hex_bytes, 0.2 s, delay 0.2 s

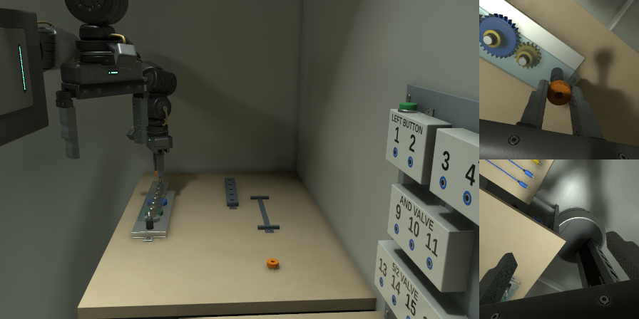R -199 160 671, 0 100 0, -64 0 -77, 110. L -257 425 1384, 0 100 0, -42 0 91, 27. Base. Camera 517, 0 27 96, 100 0 0

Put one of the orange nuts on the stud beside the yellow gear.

800800800800800800000803800807800800800FFF800800800
